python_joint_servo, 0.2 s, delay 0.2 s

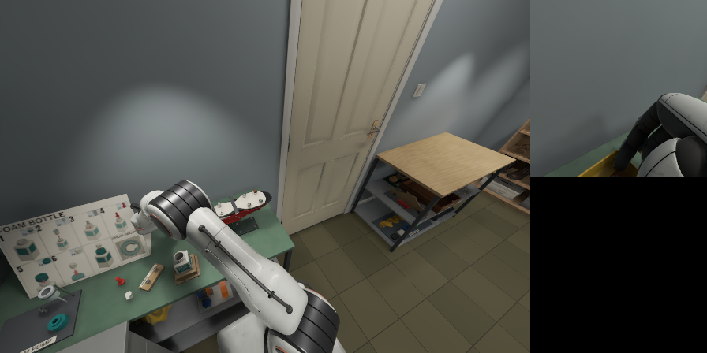R joints -30 54 82 -82 55 131, 772 224 34, 34 8 -94, 48 -87 10, 2, tips 25 48 155, 26 78 158, 9 64 89, -15 61 79, -32 60 72. Torso joints 559. Base. Camera 18 118 835, 67 -36 -65, -47 -88 0
arm.servo_j([-0.517, 0.938, 1.433, -1.424, 0.966, 2.287])
arm.gripper.move(0.002)
arm.move_thumb(0.025, 0.048, 0.155)
arm.move_index(0.026, 0.078, 0.158)
arm.move_middle(0.009, 0.064, 0.089)
arm.move_ring(-0.015, 0.061, 0.079)
arm.move_little(-0.032, 0.060, 0.072)
torso.move(0.559)
base.move(0.000, 0.000, 0.000)

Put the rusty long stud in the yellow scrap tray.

arm.servo_j([-0.516, 0.958, 1.427, -1.438, 0.958, 2.313])
arm.gripper.move(0.004)
arm.move_thumb(0.025, 0.046, 0.155)
arm.move_index(0.026, 0.080, 0.158)
arm.move_ring(-0.015, 0.062, 0.079)
arm.move_little(-0.031, 0.060, 0.072)
